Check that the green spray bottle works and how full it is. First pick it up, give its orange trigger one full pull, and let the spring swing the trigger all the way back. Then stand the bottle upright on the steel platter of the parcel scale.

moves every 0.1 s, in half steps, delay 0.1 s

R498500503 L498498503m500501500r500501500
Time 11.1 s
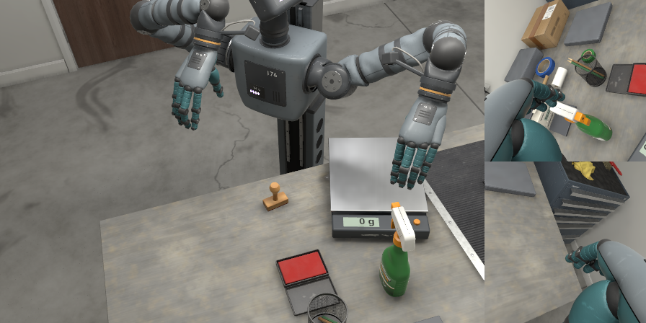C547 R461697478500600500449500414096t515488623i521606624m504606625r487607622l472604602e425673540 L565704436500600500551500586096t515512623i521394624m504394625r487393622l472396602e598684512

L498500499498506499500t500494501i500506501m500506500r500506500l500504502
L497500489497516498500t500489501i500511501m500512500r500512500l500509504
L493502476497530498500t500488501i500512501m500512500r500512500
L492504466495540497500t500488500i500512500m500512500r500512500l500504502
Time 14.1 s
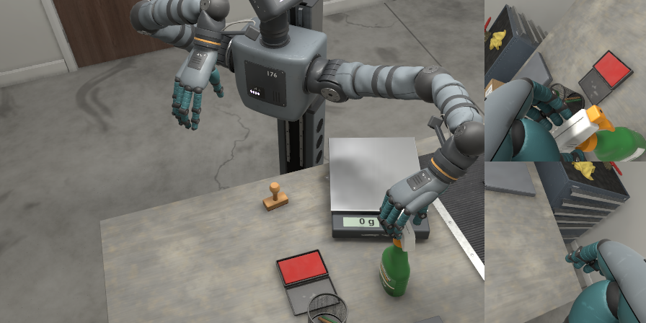C547 R462697478500600500449500414096t515488623i521606624m504606625r487607622l472604602e425673540 L561725412502599486598500517037t515480624i521428625m504428625r488427622l472424609e587693483

Lt500496500i500505500m500505500r500505500l500505500
Lt500496500i500506500m500505500r500505500l500505500
Lt500495500i500506500m500505500r500505500l500505500
Lt500495500i500506500m500505500r500505500l500505500
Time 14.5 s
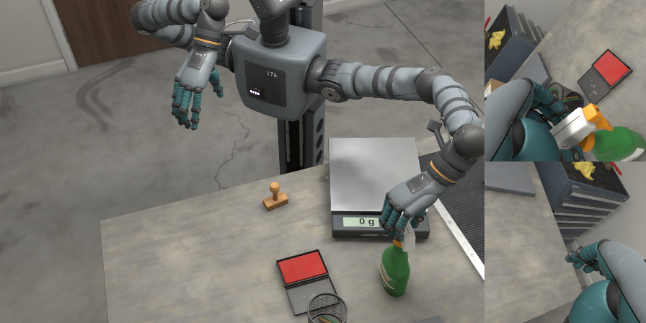C547 R461697478500600500449500414096t515488623i521606624m504606625r487607622l472604602e425673540 L561726412502599486598500517026t515475625i521434626m504434625r488433622l472430609e588694483

Lt500495500i500506500m500505500r500505500l500505500
Lt500493499i500504499m500501500r500506500l500507500
Lt502478493i500510496m500504498r500503499l500506500
R501500503498500499500t500502501i500498501m500497500r500497500l500498501 L500498504t504464485i499517493m500508496r500505498
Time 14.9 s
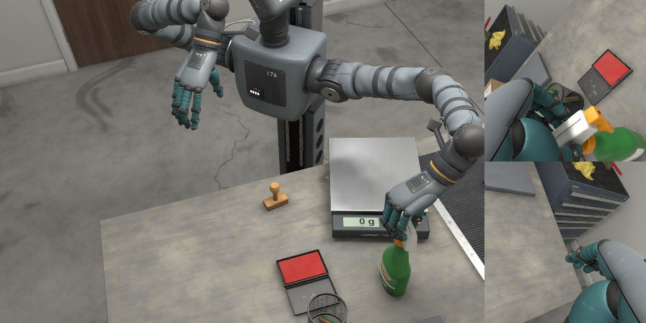C547 R461697478500600500449500414096t515488623i521606624m504606625r487607622l472604602e425673540 L561726412502599486598500517021t515473625i521438626m504437626r487438622l472437609e588694483

R504502500494502494500t500508501i500492501m500492500r500492500l500494503e499496506 L500492504t504462482i499520492m500509496r501506498
R510504499488504489500t500507501i500492501m500499500r500495500l500496502e497492514 L497484505t503462482i499523490m501511495l501502500
R518508496485506485500t500512502i500494501m500496500r500493500l500495503e495498509 L496472507498492499500t502463483i499524490
R524512495482508483500t500502500i500499500r500498500l500503498 L493464508498482499500
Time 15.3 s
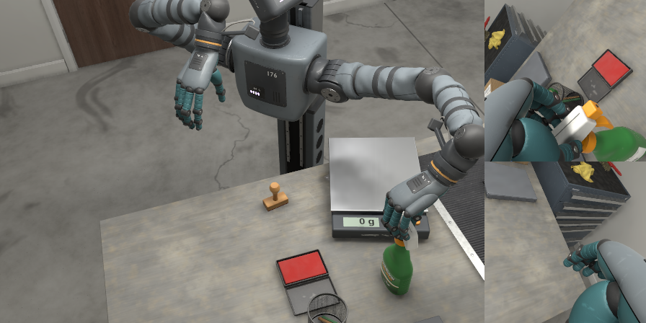C547 R464698477505600494447498415089t515496624i521597626m504602625r488600622l472599605e424672542 L561725412503599486598500518018t517470624i523437626m504437625r488438622l472441609e588694483

R525514491480508482500t500502500i500497500m500495500r500496500l501500500 L492454510497472501500
R528512490481508480500m500495500 L491452509499466502500
R528512490481508480500t500511501i500496501l500495503 L486454513500464500500
R527514488481508480500t501527500i500488501m500493500l500496502 L481458514500462500500
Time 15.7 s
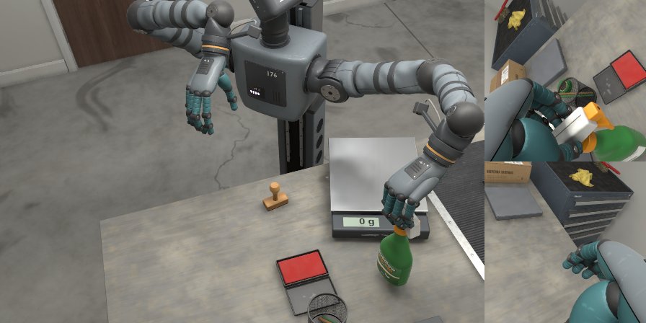C547 R470700474518596480441494419080t515499625i521594626m504596625r488596622l473599605e422673543 L559716413506599486592500539018t517470624i524438626m505438625r488438622l473442609e589691486

R526514489483508481500t500502500i500499500m500499500l500501500 L474462518500460500500
R526512489482508483500t500488499i500505499l500499500 L470466520500462500500
R528514490480508482500 L469472524498462499500
R528514490481508480500i500503499 L466476524498462499500
